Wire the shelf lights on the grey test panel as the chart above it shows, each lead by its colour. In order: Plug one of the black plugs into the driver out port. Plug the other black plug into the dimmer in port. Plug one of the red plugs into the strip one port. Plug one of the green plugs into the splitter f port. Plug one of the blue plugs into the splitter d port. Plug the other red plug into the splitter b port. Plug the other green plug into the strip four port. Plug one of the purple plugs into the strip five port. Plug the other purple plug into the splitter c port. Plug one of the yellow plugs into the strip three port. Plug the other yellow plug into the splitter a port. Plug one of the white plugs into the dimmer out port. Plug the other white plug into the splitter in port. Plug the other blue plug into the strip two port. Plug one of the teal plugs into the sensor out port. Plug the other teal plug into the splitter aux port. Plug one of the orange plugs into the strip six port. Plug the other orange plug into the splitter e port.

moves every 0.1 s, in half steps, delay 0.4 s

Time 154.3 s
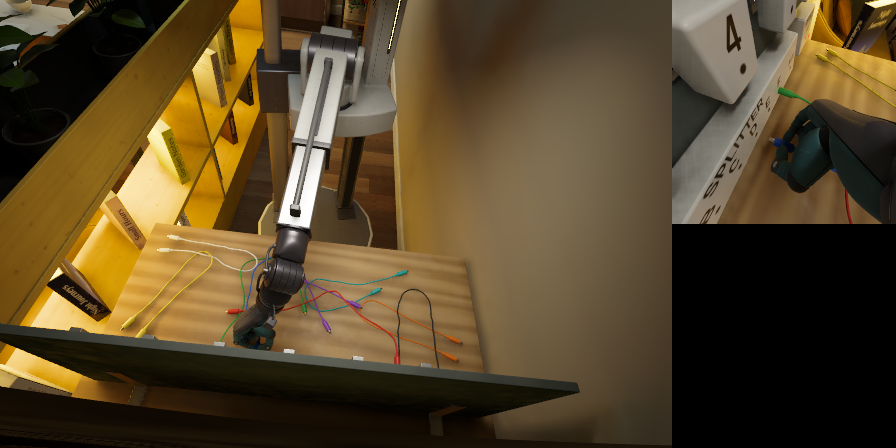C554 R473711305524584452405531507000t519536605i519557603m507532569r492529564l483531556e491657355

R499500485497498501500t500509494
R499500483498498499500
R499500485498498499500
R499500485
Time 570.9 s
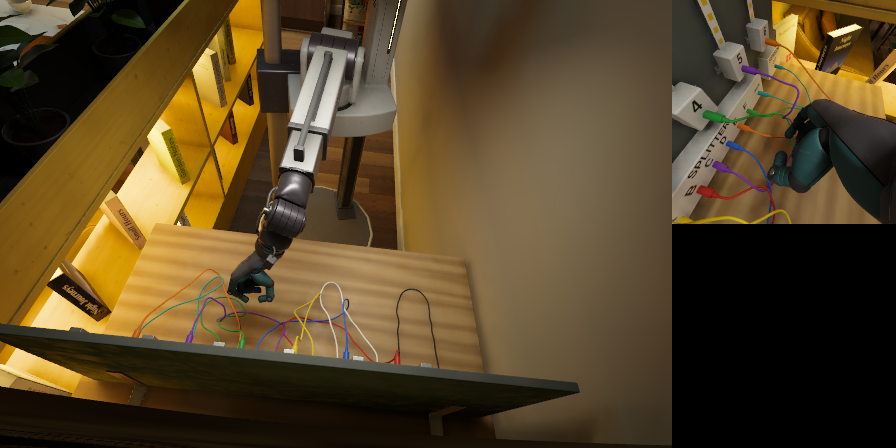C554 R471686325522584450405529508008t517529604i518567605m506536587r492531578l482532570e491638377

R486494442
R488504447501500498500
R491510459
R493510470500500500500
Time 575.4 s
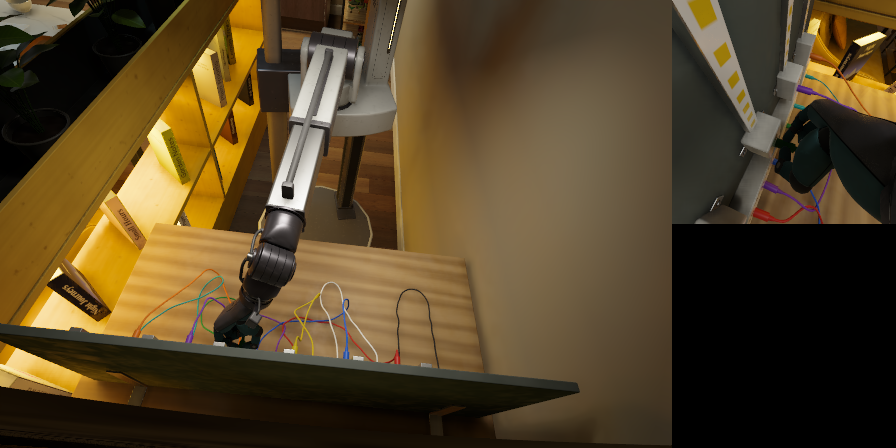C554 R468685298523585452405531508000t514538604i519557603m507532572r492528566l483531557e487635347

R499506485
R499506491
R499506496
R498506499
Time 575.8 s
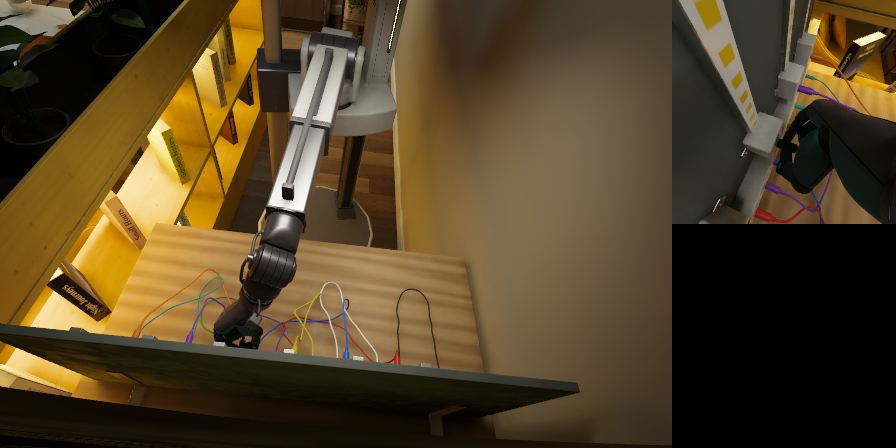C554 R468685297523585452405531508000t512538604i519557603m507533570r492528565l483531557e487635346

hold
hold
R500504500
R499504502
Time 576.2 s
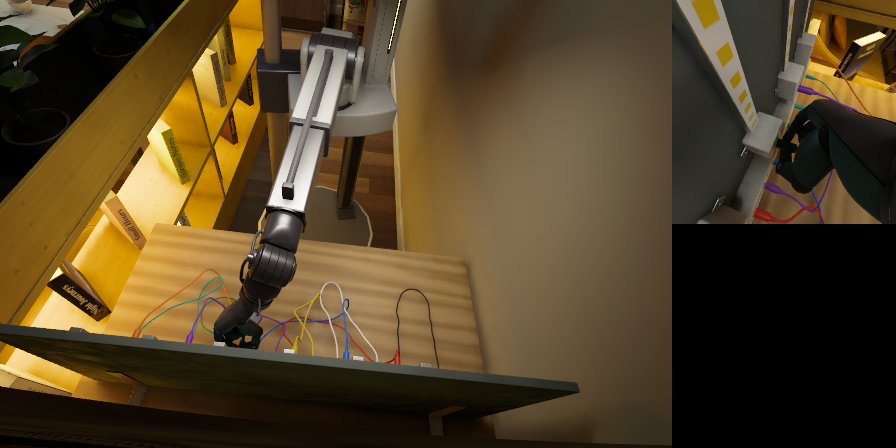C554 R468685297523585452405531508000t513538604i519557603m507533570r492528564l483531557e487635347

hold
hold
Rt507524483i505480483m500500501r499501500l500500502
R499504502t504511494i501494495m500501507r499500503l501499504
Rt502491502i498513502m500502512r499502509l500500508
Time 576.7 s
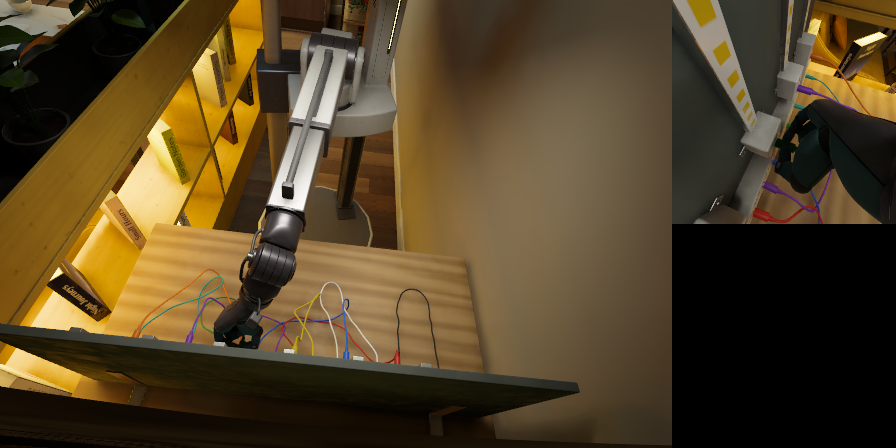C554 R468685298523585452405531508000t514538604i519557603m507533570r492528564l483531557e487635348

Rt500484501i497521502m500503513l499501509
Rt501481501i497523503r500501505l499501507
Rt500486501i498513501m500501505r500501503
Rt501494500i500504500m499501503r500501503l500501502
Ri500499500r500501503l500501502
R499496502r500501503l500501502
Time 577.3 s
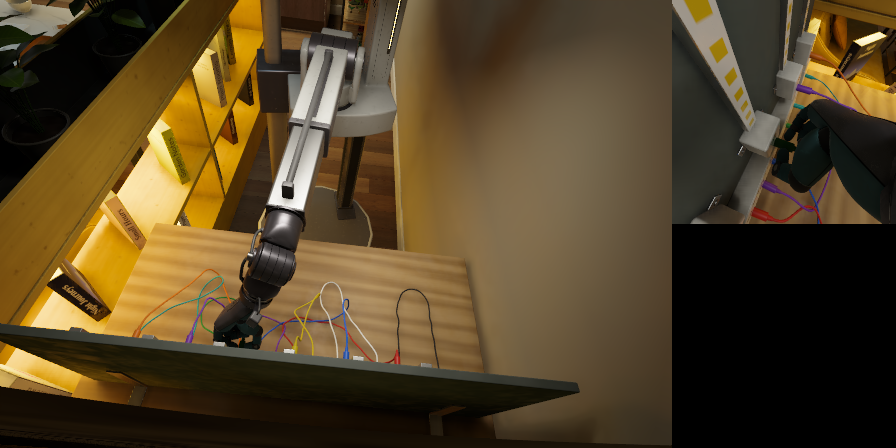C554 R468685298524585452405531508004t516531606i518566604m507534581r492530572l483530563e487635348

R496490507500498500500l500501504
R492480518499494502500
R489470532499488504500
R487470546496478505500
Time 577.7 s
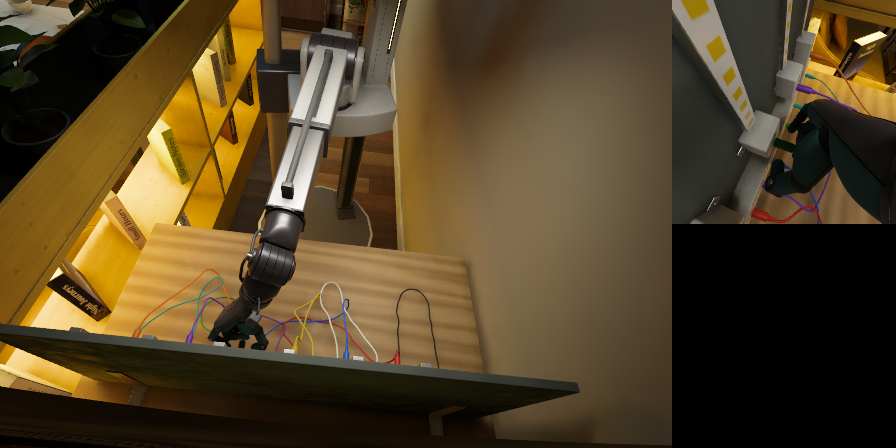C554 R468685298524585452405531508024t516518606i516579605m506536586r492531576l482531567e487635348

R487478557494468506500
R487486563493462508500
R487492563490458509500
R488496561489458509500
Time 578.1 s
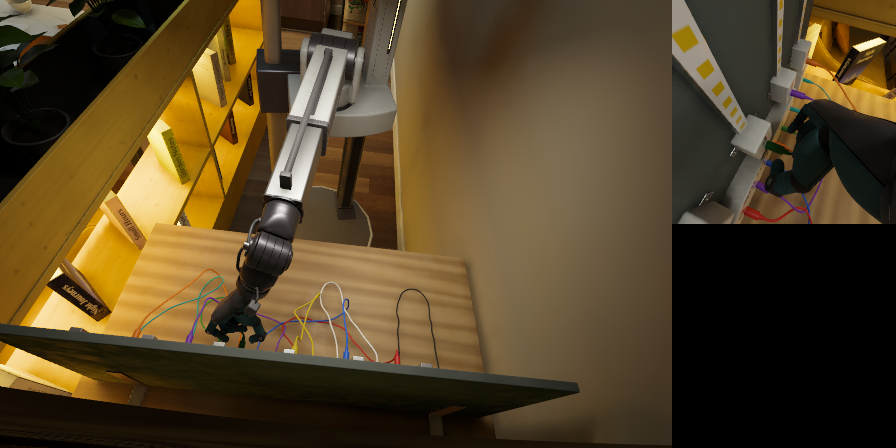C554 R467681302525585453404529503024t517518606i516578605m506536586r492532579l482532570e485631353

R488498559489460507500
R489500558490460505500
R490500556490460505500
R490500554490460505500
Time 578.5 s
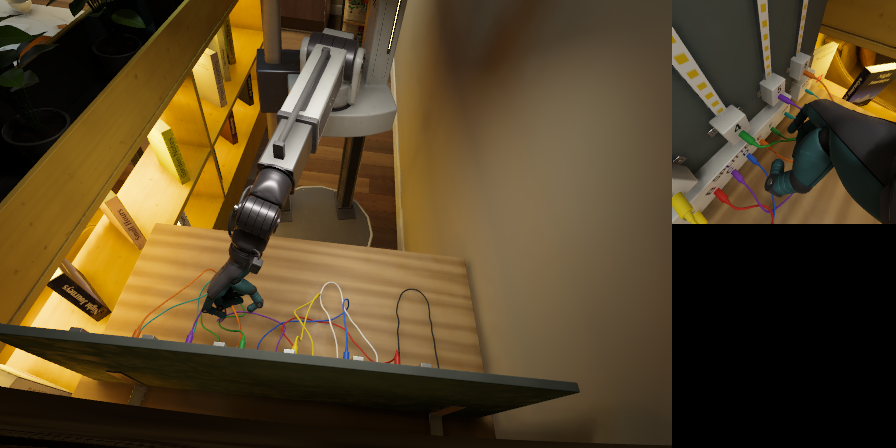C554 R464677316532584456406523474024t517518606i516578605m506536586r492532579l482532571e479630373

R490500554491462503500
R490500554489462501500
R490502554489460501500
R490502554489460501500
